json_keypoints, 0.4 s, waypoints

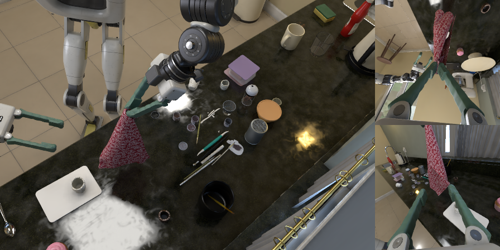R 631 93 213, -1 97 -26, 100 1 0, 62. L 619 321 384, 19 -56 -81, 92 39 -5, 1. Camera 1053 414 1065, -52 6 -85, -8 99 12
{"right": {"points": [631.9, -22.9, 244.0, 590.1, 92.7, 213.1, 671.9, 93.3, 212.8]}, "left": {"points": [596.0, 387.8, 480.9, 629.0, 325.4, 383.3, 609.3, 316.9, 384.4]}}

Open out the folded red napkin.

{"right": {"points": [630.4, -21.9, 243.8, 589.7, 94.2, 213.1, 671.5, 94.0, 212.8]}, "left": {"points": [603.8, 395.8, 520.9, 628.0, 322.6, 428.4, 608.4, 318.7, 428.6]}}
